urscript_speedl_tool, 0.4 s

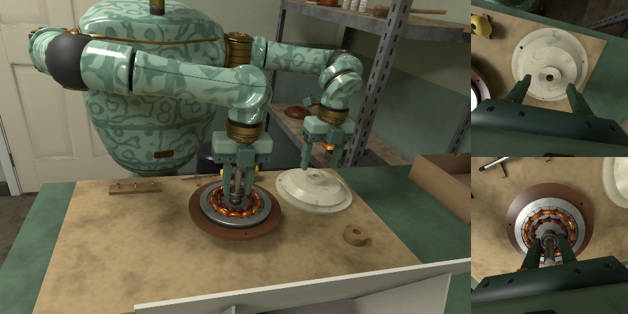R 37 375 545, 0 100 -1, 98 1 19, 33. L 245 380 685, 0 100 0, 98 0 22, 70. Base. Camera 471, 4 48 87, 100 -9 0

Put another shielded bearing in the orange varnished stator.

speedl(in_tool([-0.002, 0.000, 0.025, 0.00, 0.00, 0.00]), a=5) # right
rq_move(201) # right
speedl(in_tool([0.000, 0.000, 0.000, 0.00, 0.00, 0.00]), a=5) # left
rq_move(92) # left
set_base([0.000, 0.000, 0.000])
